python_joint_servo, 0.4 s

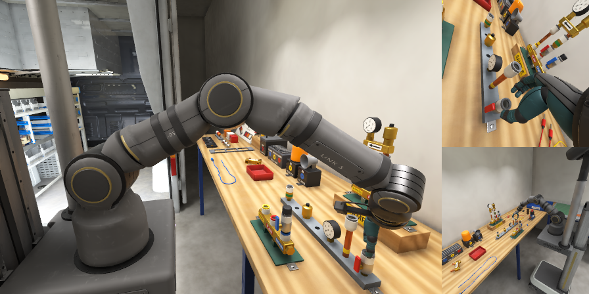R joints 9 54 -16 70 59 54 -96, 608 -77 94, 0 0 -100, 71 71 0, 40, tips 13 13 104, 20 65 105, 5 65 106. Torso joints 586. Base. Camera 195 -430 447, 19 94 -27, 98 -20 -1
arm.servo_j([0.152, 0.935, -0.277, 1.218, 1.033, 0.950, -1.683])
arm.gripper.move(0.040)
arm.move_thumb(0.013, 0.013, 0.104)
arm.move_index(0.020, 0.065, 0.105)
arm.move_middle(0.005, 0.065, 0.106)
torso.move(0.586)
base.move(0.000, 0.000, 0.000)

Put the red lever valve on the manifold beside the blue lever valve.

arm.servo_j([0.175, 0.988, -0.238, 1.230, 1.070, 0.892, -1.756])
arm.gripper.move(0.028)
arm.move_thumb(0.012, 0.019, 0.104)
arm.move_index(0.020, 0.059, 0.105)
arm.move_middle(0.006, 0.059, 0.105)
